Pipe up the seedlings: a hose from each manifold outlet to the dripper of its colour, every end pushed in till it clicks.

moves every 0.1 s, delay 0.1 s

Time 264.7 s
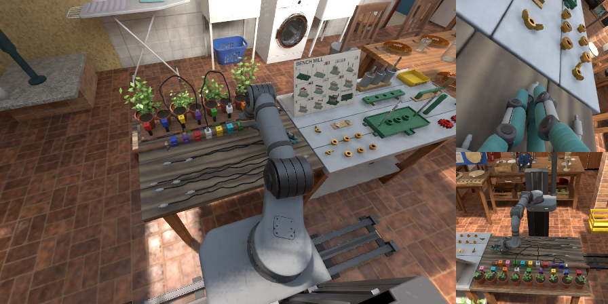C554 R586690414586550500550414500010e527601385 E483554

hold
hold
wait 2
R501500500501500502500
R499489501504504506500
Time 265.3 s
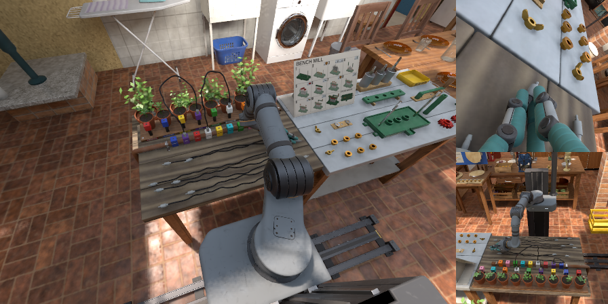C554 R586690414586551501551414500010e528601385 E483554

R495476502508508511500
R490470504512512516500
R486472505514515520500e520454484
R484477507514516521500e522461482
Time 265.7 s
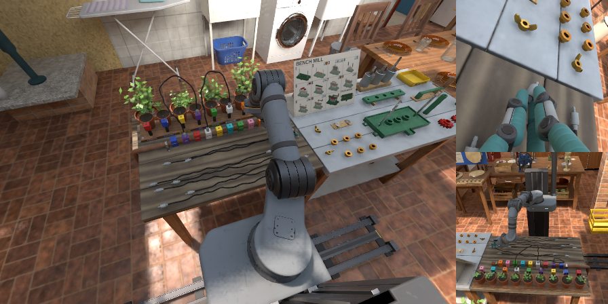C554 R583679415573569498567429477010e534582380 E483554

R482482509515516521500
R480486510515516522500
R480487510515516522500
R480489510515515521500
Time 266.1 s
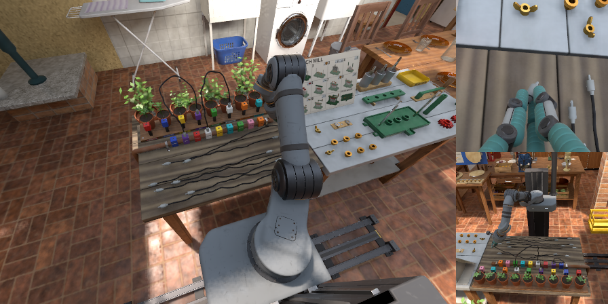C554 R575673418551586500575456451010e540572375 E483554

R480491510515515521500
R478492512516516522500
R478494512515516522500
R478495513515515522500
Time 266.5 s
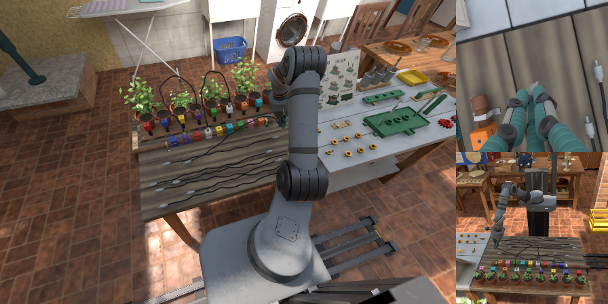C554 R565669424521597515567497426010e549562366 E483554

R477496515516515522500
R476496516516515522500
R475497518515515522500
R475499522515515522500
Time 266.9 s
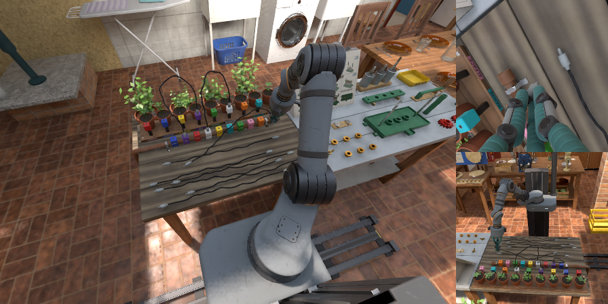C554 R555667431496594535544533416010e556559361 E483554

R476501525514513520500
R480502524509508512500
R485502521
R490503514
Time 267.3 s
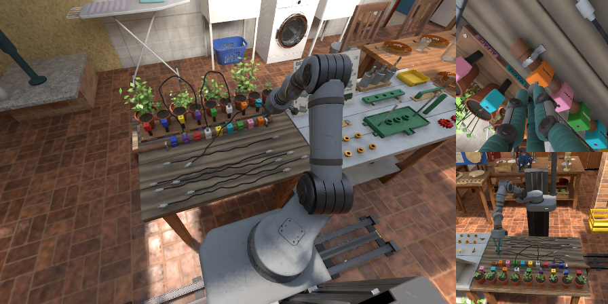C554 R547668440485587548526550417010e559564360 E483554

R496502506
hold
hold
hold
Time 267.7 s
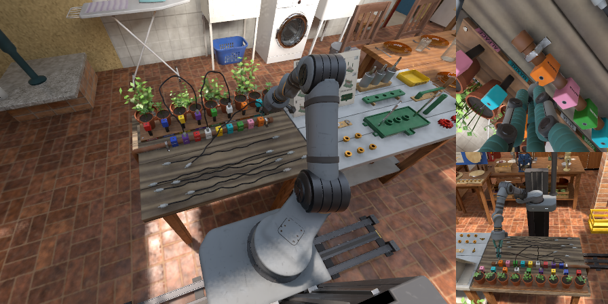C554 R546668442485586548526550418010e557566362 E483554

hold
hold
hold
hold
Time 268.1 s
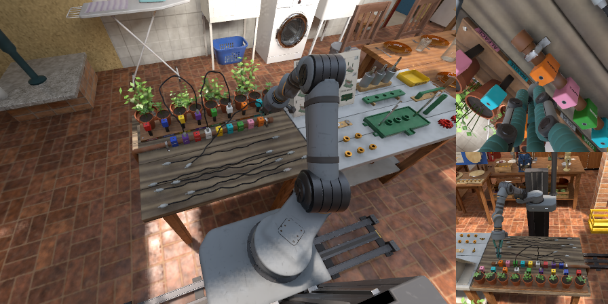C554 R546668442485586548526550418010e558566362 E483554

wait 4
R500501500
R500505499500500501500
R500509498
R499508500499500501500
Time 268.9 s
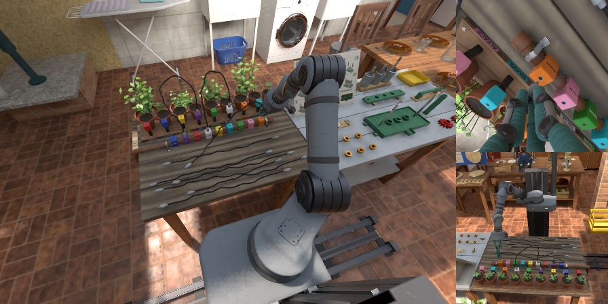C554 R546670441485586548525550417010e558567362 E483554

R499506502
R498506501500500500500
R500506499
hold
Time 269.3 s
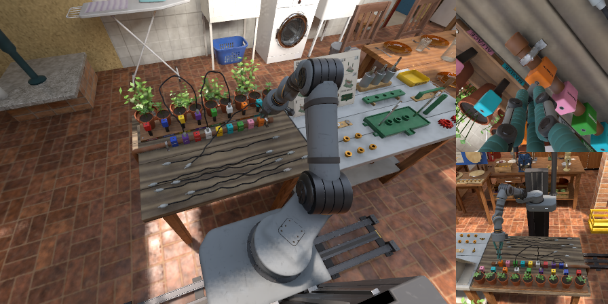C554 R545672442484586548525550417010e558569363 E483554

hold
hold
hold
hold
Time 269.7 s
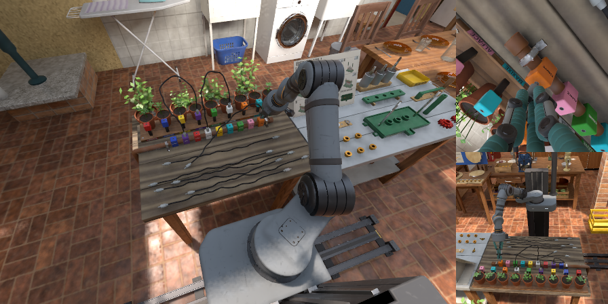C554 R545672442484586548525551418010e559569363 E483554

hold
R500507499
R500511498
R501513498
R501515498
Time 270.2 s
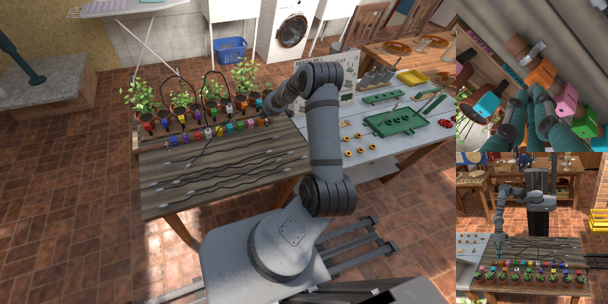C554 R545674442484585549525552418010e559571363 E483554

R500519497
R500521497
R500520497
R500517497
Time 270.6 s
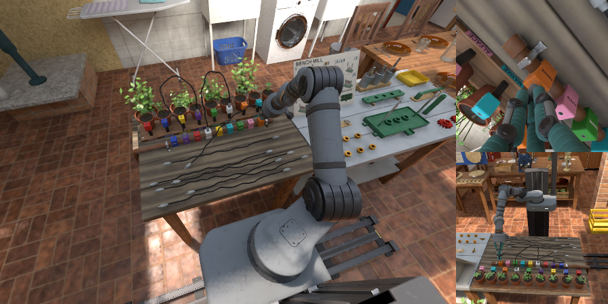C553 R546675443484585551525553419010e560573363 E483554

R500510498
R500503498
R500501499
hold
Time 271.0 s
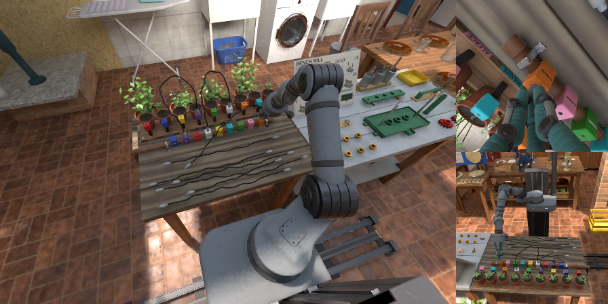C554 R546675441484586548525551418010e559571362 E483554

hold
hold
hold
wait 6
R500500499499500500517
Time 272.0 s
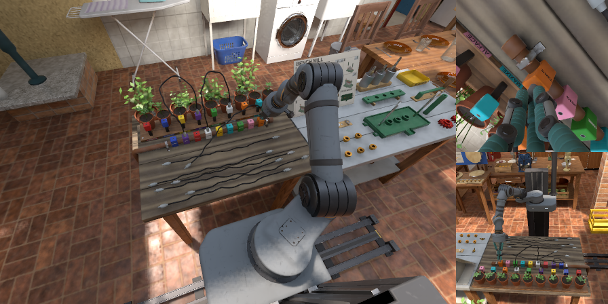C554 R546675442484586548525550417010e559571363 E483554

R500498500
R500497500
R501495499
R502487494
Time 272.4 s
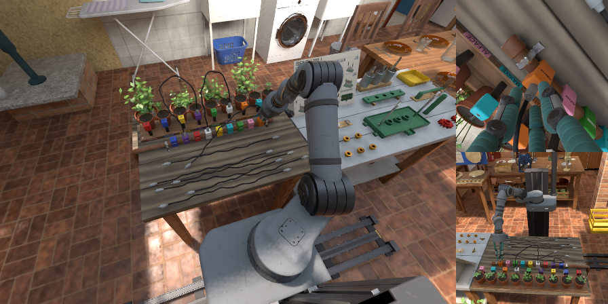C554 R546674441484587547525550417027e559570363 E483554

R504477488
R504466480499501501500
R502458474497502503500
R493454468492506506500
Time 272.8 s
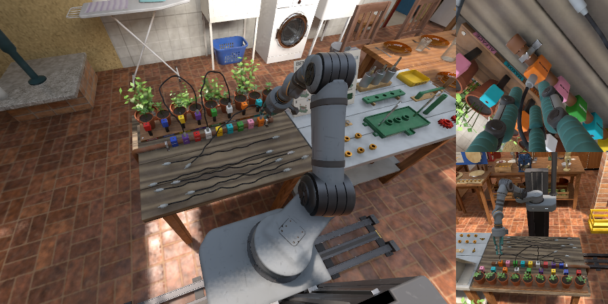C554 R547660433483587546523549416027e560558354 E483554

R482456464487511510500
R466465463483514512500
R454476464481515513494
R447487468480515514500
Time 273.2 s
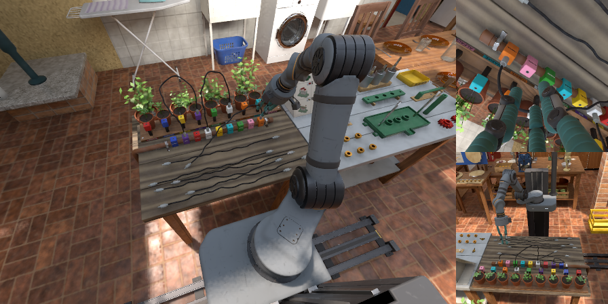C554 R534644418476592531499532405026e553547344 E483554

R444495471479515514500
R443500474477513511500
R443503476474511507500
R443507478472510505500
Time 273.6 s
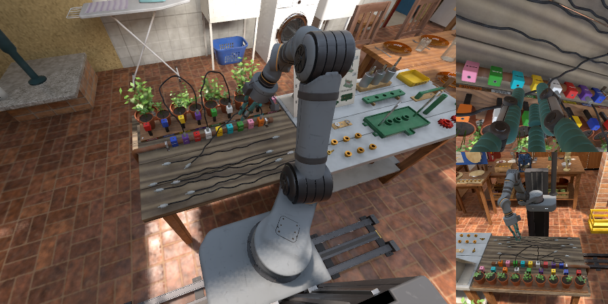C554 R510643406465593506477497403021e543548350 E483554

R445511479472509504500
R446515479473509504500
R447519479473509504500
R447525480473509504500
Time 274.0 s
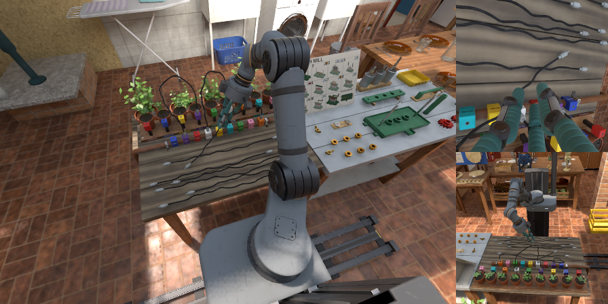C554 R487649397459587473465458416021e529560365 E483554

R449531481474509504500
R454538482476509504500
R460543484478508504500
R470545487481507504500
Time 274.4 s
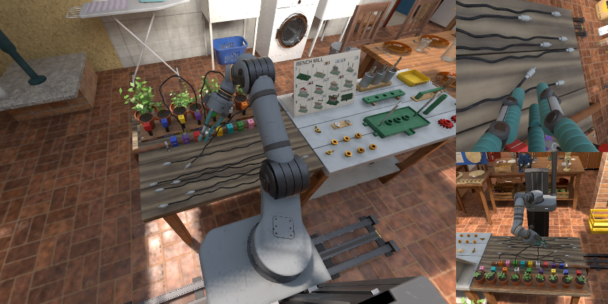C554 R467665389450570449459429443021e517582380 E483554

R479543491486506503500
R488537494493504502500
R494530497
R497517499
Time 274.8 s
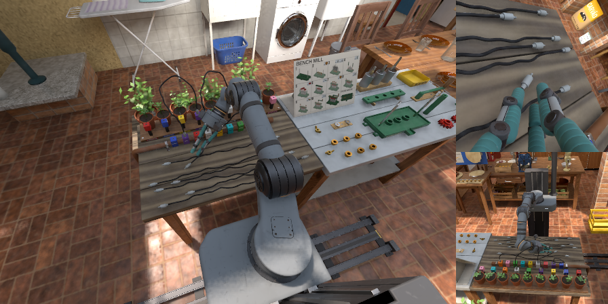C554 R460681386446560442458420456021e513600384 E483554

hold
hold
hold
hold
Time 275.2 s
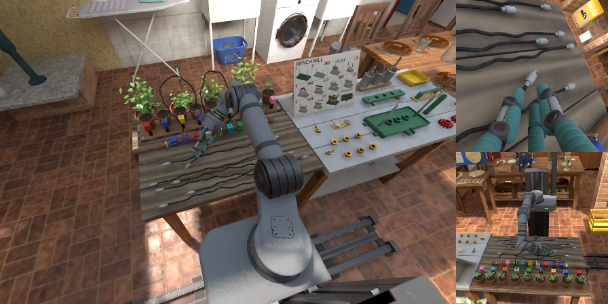C554 R460682386445561443458421455021e513601384 E483554

hold
hold
R495501493501499499500
R490503486501498498500
R488508483502498498500
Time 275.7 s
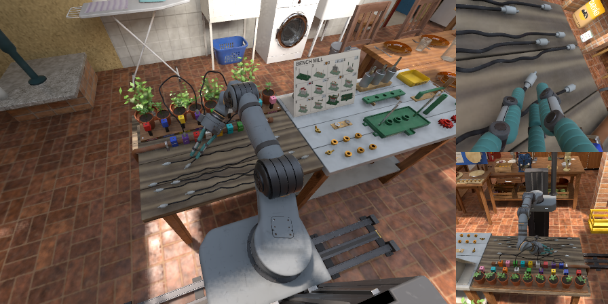C554 R459683384446562443458422454021e512600384 E483554

R490513486
R494513492
R497511497500500499500
R498508497
